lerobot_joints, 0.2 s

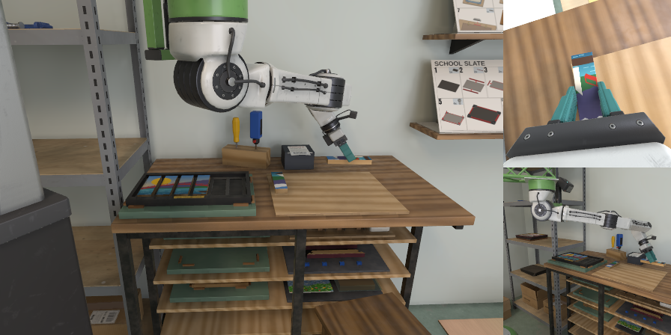R joints 19 81 -93 41 -128 78 88, 1041 -61 937, 28 -48 -83, -87 -50 0, 41. Torso joints 471. Base. Camera -200 -433 1335, 79 51 -34, 54 -84 0
{"j1.pos": 19.4, "j2.pos": 81.0, "j3.pos": -93.0, "j4.pos": 40.6, "j5.pos": -128.0, "j6.pos": 78.1, "j7.pos": 88.0, "grip.pos": 43, "t1.pos": 470.6, "forward.pos": 0.0, "left.pos": 0.0, "turn_left.pos": 0.0}

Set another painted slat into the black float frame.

{"j1.pos": 26.6, "j2.pos": 84.0, "j3.pos": -96.0, "j4.pos": 57.0, "j5.pos": -126.1, "j6.pos": 77.2, "j7.pos": 85.7, "grip.pos": 33, "t1.pos": 471.8, "forward.pos": 0.0, "left.pos": 0.0, "turn_left.pos": 0.0}
